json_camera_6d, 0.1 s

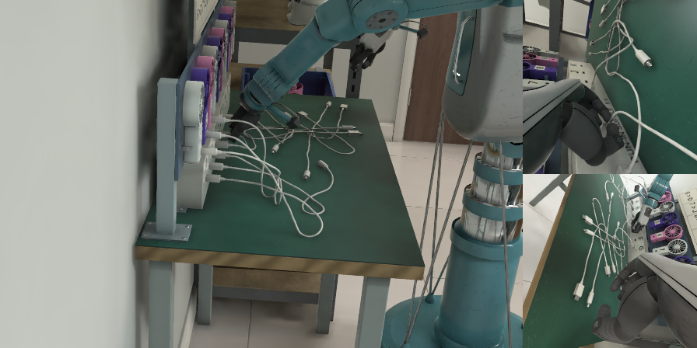R 254 -273 1984, -38 73 56, -57 29 -77, 15, tips 18 26 106, 17 68 108, 7 43 74. L -70 -76 1633, -59 73 34, -5 39 -92, 0, tips 19 -37 106, 19 -57 107, 6 -43 74. Base. Camera 605, 6 -92 -39
{"right": {"position": [0.254, -0.273, 1.984], "rotation": [0.724, 0.615, -0.311, -0.573, 0.286, -0.768], "gripper": 0.015, "thumb": [0.018, 0.026, 0.106], "index": [0.017, 0.068, 0.108], "middle": [0.007, 0.043, 0.074]}, "left": {"position": [-0.070, -0.076, 1.633], "rotation": [0.804, 0.561, 0.198, -0.047, 0.392, -0.919], "gripper": 0.000, "thumb": [0.019, -0.037, 0.106], "index": [0.019, -0.057, 0.107], "middle": [0.006, -0.043, 0.074]}, "base": [0.000, 0.000, 0.000]}

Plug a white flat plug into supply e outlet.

{"right": {"position": [0.254, -0.272, 1.984], "rotation": [0.725, 0.615, -0.312, -0.573, 0.286, -0.768], "gripper": 0.015, "thumb": [0.018, 0.025, 0.106], "index": [0.017, 0.068, 0.108], "middle": [0.007, 0.043, 0.074]}, "left": {"position": [-0.077, -0.078, 1.631], "rotation": [0.800, 0.564, 0.203, -0.042, 0.391, -0.920], "gripper": 0.000, "thumb": [0.016, -0.033, 0.106], "index": [0.017, -0.062, 0.108], "middle": [0.006, -0.043, 0.074]}, "base": [0.000, 0.000, 0.000]}
